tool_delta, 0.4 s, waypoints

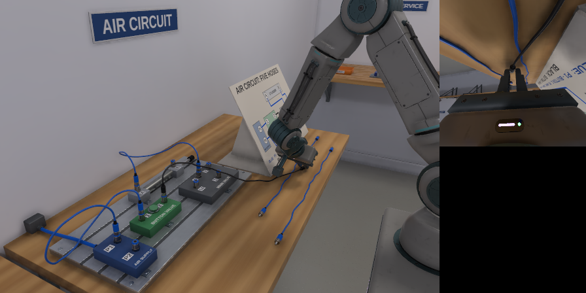R 267 494 968, 43 70 57, -79 -2 61, 12. Base. Camera 516, 0 41 91, 100 0 0

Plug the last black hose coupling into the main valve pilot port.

R504500504500500500499 B500500500
